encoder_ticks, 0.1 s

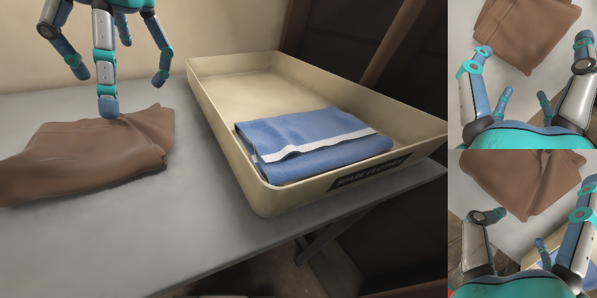R joints 106 12 -90 83 -77 59 -17, 386 136 968, 5 25 -97, 30 -93 -23, 70, tips 0 -42 123, 96 0 109, 0 42 123, -96 0 109. L joints 114 102 -125 137 -87 52 -25, 331 342 969, 17 -19 -97, 24 -94 23, 111, tips 0 91 112, 65 0 123, 0 -34 123, -48 0 123. Torso joints 448. Base. Head 0 43. Camera 159 0 1046, 73 0 -68, 0 -100 0
3259,2187,1026,2997,1168,2718,1852,70,0,-42,123,96,0,109,0,42,123,-96,0,109,3343,3204,629,3607,1062,2639,1764,111,0,91,112,65,0,123,0,-34,123,-48,0,123,448,0,0,2048,2049,2537

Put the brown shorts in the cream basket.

3239,2172,1011,2987,1154,2705,1843,60,0,-39,123,95,0,110,0,36,123,-95,0,109,3306,3184,617,3609,1016,2601,1796,83,0,56,123,97,0,108,0,-39,123,-96,0,108,448,2,0,2047,2048,2537
